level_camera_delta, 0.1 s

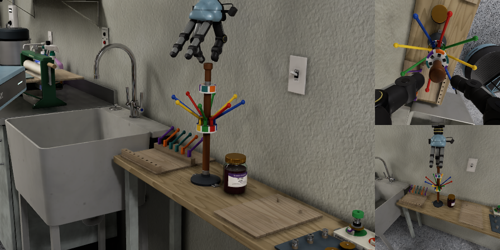R 68 188 1597, 0 100 -1, -69 -1 -73, 39, tips 0 -32 176, 30 123 159, 0 30 178, -30 124 157. Camera 612, 0 25 97, 100 -1 0

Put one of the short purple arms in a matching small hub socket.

R484503512500486500487t500509500i500502499m500492500r500500500
